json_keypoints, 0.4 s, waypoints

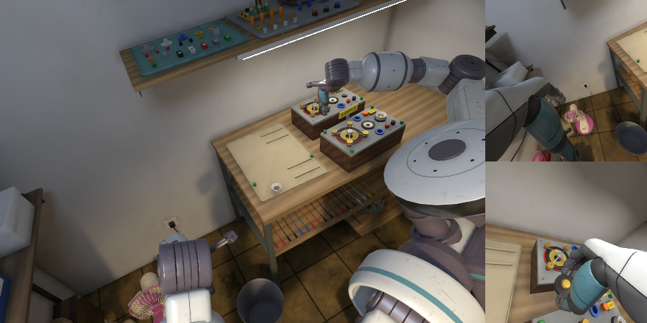R 711 -411 208, 0 0 -100, 64 -77 0, 42, tips 21 25 153, 34 88 155, 9 88 154. L 513 456 293, 0 0 -100, -100 0 0, 119, tips 21 14 152, 30 -130 154, 6 -130 154. Base. Camera 130 503 944, 59 -42 -69, -69 -71 -16
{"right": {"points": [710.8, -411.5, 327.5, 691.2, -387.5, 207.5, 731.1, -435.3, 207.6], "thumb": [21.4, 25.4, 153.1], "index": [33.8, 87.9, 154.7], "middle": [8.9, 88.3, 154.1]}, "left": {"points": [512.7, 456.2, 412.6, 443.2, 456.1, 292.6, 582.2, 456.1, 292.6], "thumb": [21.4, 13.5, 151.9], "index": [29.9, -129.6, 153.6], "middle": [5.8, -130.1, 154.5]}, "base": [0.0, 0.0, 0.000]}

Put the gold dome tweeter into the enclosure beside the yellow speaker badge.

{"right": {"points": [741.2, -571.6, 330.4, 732.9, -550.7, 210.1, 751.3, -594.9, 210.7], "thumb": [22.5, 36.5, 151.6], "index": [32.9, 81.4, 153.6], "middle": [8.8, 82.9, 152.4]}, "left": {"points": [513.0, 456.1, 412.6, 443.4, 456.0, 292.6, 582.4, 456.1, 292.5]}, "base": [0.1, -0.1, 0.000]}
